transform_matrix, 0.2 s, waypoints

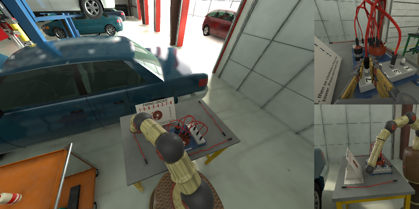R 539 -58 94, -26 -93 -24, -96 27 1, 17. Base. Camera 56 168 1013, 66 -23 -71, -32 -95 0
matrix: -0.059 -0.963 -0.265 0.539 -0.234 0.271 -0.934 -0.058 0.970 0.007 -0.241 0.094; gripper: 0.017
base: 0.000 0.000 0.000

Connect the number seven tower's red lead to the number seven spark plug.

matrix: -0.059 -0.963 -0.264 0.540 -0.236 0.270 -0.933 -0.057 0.970 0.007 -0.243 0.091; gripper: 0.000
